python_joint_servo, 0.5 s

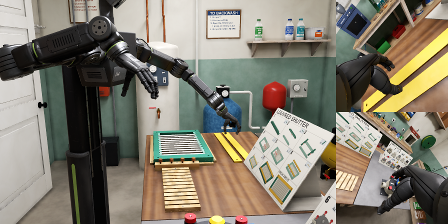R joints 121 105 -105 123 -100 72 -161, 400 -439 414, 0 0 -100, 100 0 0, 81, tips 13 -10 103, 18 89 104, 3 90 105, -11 90 102, -24 88 86. L joints 58 53 -95 73 35 -37 76, 564 391 77, -2 0 -100, -94 -35 2, 49, tips 13 -9 104, 20 -70 105, 5 -70 105, -8 -34 56, -18 -33 50. Torso joints 901. Base. Camera 747 -1185 539, -32 92 -21, 94 33 -2
right.servo_j([2.113, 1.837, -1.838, 2.142, -1.753, 1.249, -2.810])
right.gripper.move(0.081)
right.move_thumb(0.013, -0.010, 0.103)
right.move_index(0.018, 0.089, 0.104)
right.move_middle(0.003, 0.090, 0.105)
right.move_ring(-0.011, 0.090, 0.102)
right.move_little(-0.024, 0.088, 0.086)
left.servo_j([1.008, 0.924, -1.661, 1.266, 0.605, -0.639, 1.331])
left.gripper.move(0.049)
left.move_thumb(0.013, -0.009, 0.104)
left.move_index(0.020, -0.070, 0.105)
left.move_middle(0.005, -0.070, 0.105)
left.move_ring(-0.008, -0.034, 0.056)
left.move_little(-0.018, -0.033, 0.050)
torso.move(0.901)
base.move(0.000, 0.000, 0.000)

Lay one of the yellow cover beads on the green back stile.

right.servo_j([2.114, 1.838, -1.838, 2.144, -1.753, 1.250, -2.811])
left.servo_j([0.985, 0.815, -1.641, 1.081, 0.616, -0.585, 1.329])
